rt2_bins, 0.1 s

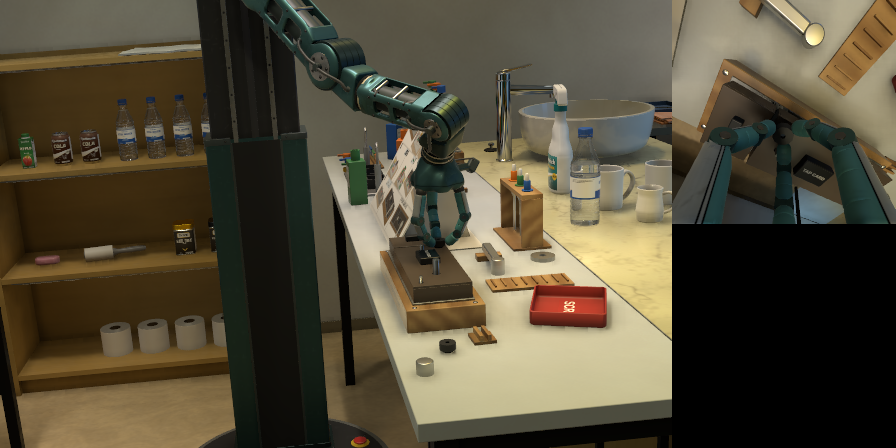R 384 329 912, 0 -1 -100, 100 4 -1, 23, tips 0 -20 153, 17 10 152, -17 10 152. Base. Camera 1933 43 1373, -96 6 -26, 8 99 -7

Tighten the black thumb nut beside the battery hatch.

0 128 128 128 127 128 122 223 128 131 128 128 128 127 127 128 127 128 128 128
